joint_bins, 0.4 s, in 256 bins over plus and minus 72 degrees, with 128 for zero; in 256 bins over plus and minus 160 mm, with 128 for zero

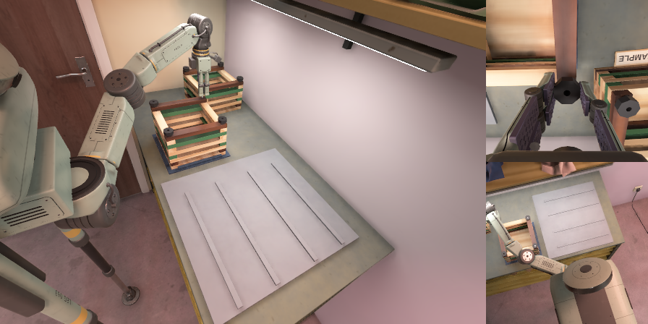R joints -66 113 83 44 -102 -111 -159, 699 426 207, 0 0 -100, 4 100 0, 32. Torso joints 619. Base. Camera 357 -448 674, 41 59 -69, 87 -49 10

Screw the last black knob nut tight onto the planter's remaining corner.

126 128 131 132 124 131 126 47 128 128 128 128
